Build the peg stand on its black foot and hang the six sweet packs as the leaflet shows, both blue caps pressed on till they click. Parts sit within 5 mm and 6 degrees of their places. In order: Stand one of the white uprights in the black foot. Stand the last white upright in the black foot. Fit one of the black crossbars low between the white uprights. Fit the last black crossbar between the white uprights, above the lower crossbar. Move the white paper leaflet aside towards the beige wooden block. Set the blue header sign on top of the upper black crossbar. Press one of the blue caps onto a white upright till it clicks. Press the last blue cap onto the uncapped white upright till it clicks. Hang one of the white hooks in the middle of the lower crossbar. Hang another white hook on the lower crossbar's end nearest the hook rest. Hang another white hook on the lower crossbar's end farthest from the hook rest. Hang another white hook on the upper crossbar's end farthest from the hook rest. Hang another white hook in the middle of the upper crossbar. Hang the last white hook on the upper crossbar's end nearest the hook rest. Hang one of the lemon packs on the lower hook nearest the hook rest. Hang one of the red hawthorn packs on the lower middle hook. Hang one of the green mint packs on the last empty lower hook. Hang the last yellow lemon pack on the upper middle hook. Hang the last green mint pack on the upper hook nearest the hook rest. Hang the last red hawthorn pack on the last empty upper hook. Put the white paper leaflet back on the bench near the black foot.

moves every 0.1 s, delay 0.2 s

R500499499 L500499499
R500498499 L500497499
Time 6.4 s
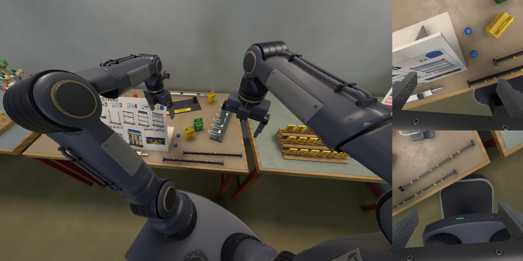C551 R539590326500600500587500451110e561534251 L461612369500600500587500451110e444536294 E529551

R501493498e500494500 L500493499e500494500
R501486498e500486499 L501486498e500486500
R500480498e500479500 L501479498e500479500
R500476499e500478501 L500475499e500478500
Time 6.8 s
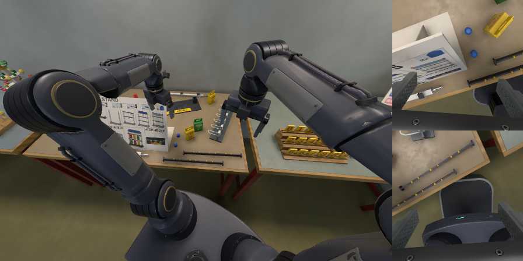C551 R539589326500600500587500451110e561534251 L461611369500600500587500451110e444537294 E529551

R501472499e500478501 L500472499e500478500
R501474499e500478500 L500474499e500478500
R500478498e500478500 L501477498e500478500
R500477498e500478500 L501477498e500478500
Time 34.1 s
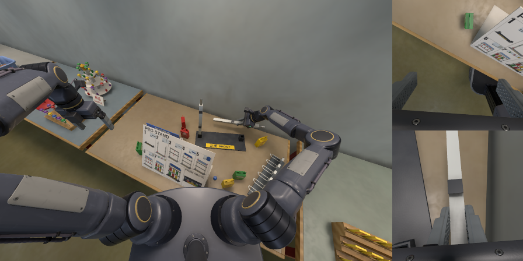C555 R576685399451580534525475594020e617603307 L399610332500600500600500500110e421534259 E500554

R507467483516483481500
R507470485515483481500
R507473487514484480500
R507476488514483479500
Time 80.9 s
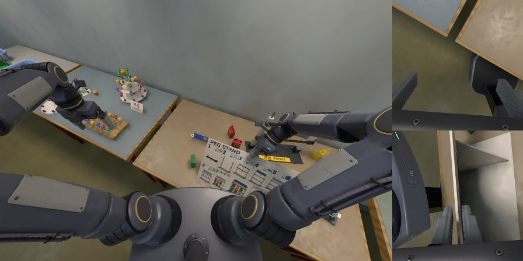C555 R563647315447581474537549579013e590542278 L399610333500600500600500500110e421534259 E500554

hold
hold
hold
hold
hold
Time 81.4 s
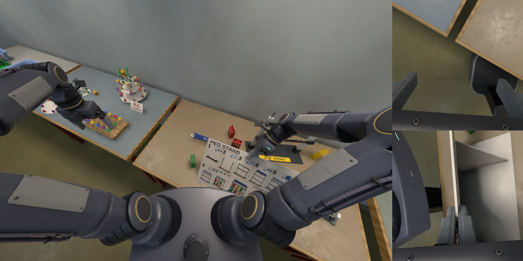C555 R563647315447581474537549579003e590542278 L399610333500600500600500500110e421534259 E500554

R500499499500500500500
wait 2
R500495499
R501488499
R501477503500501500500
R501467508500502500500
R502456520500504499500
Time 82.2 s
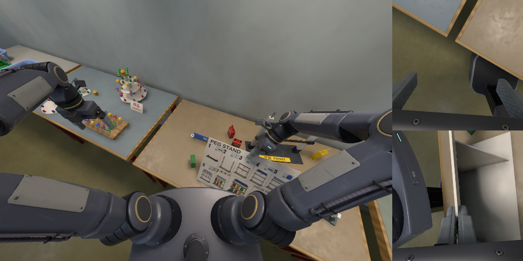C555 R563645315447581474537549579003e589541277 L399610333500600500600500500110e421534259 E500554

R504448530500507498500
R505445537500508498500
R505446537500508498500
R505445538501508498500
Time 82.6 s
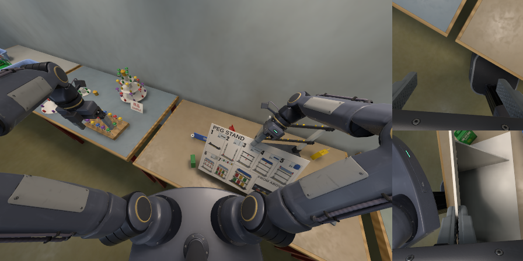C555 R565628323447582477543549576003e587538271 L399610333500600500600500500110e421534259 E500554

R504446537501508498500
R501448537501510498500
R496454534501511498500
R488462531501513499500
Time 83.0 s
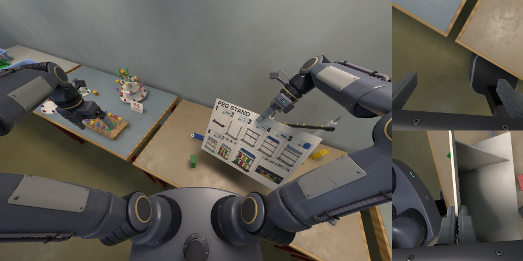C555 R567603341449584484554546570003e586538274 L399610333500600500600500500110e421534259 E500554

R480469528501516500500
R471478525501519500500
R464487521501520500500
R454496517501523500500
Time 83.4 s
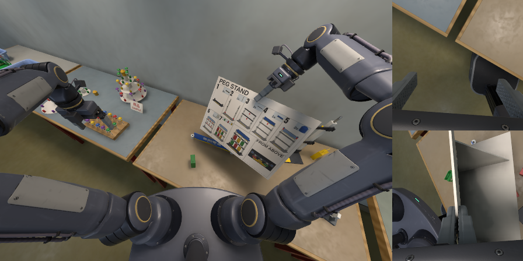C555 R561589354448585496569545557003e584539278 L399610332500600500600500500110e421534259 E500554

R448503513501525501500
R441509511501527501500
R438512510501528501500
R437515510501529501500
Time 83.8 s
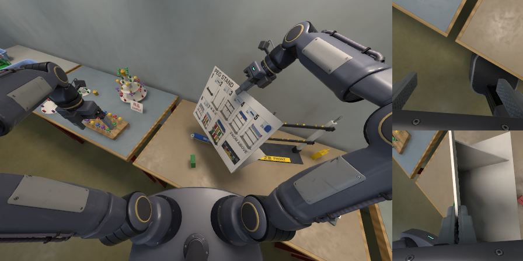C555 R542588362450585516584544532003e581536275 L399610332500600500600500500110e421534259 E500554

R439516509501527502500
R440519508501525502500
R442523507501523502500
R443527506501520502500
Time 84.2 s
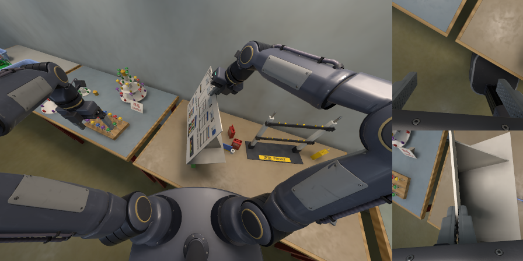C555 R516595366460584537589545497003e575534274 L399610333500600500600500500110e421534259 E500554

R445531505500516502500
R448536505500513501500
R451539505501510501500
R452543503501507501500
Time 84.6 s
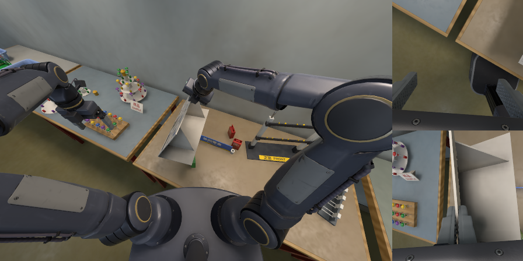C555 R493606369470582548584547473003e561534282 L399610333500600500600500500110e422534259 E500554

R455545502500504501500
R458545503500503501500
R461543503501503501500
R470533502501502501500
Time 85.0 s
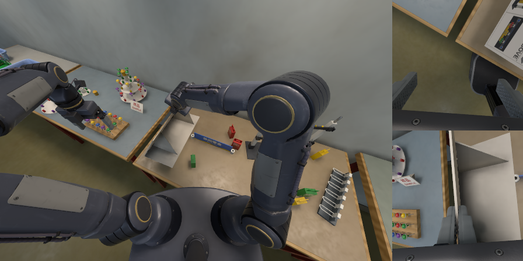C555 R473624371474582552581548465003e539538290 L399610332500600500600500500110e422534259 E500554

R482522500
R494510500
hold
hold
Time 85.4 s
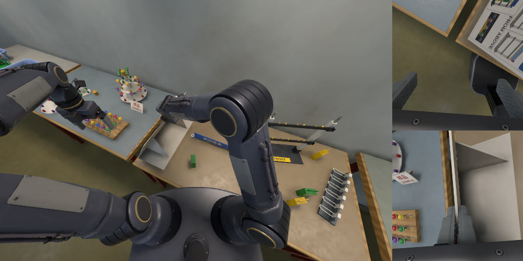C555 R462637372474581553579549463003e523545294 L400610332500600500600500500110e422534259 E500554

R501498499
hold
R501498499501500501500
R501501499
R501504499501501501500
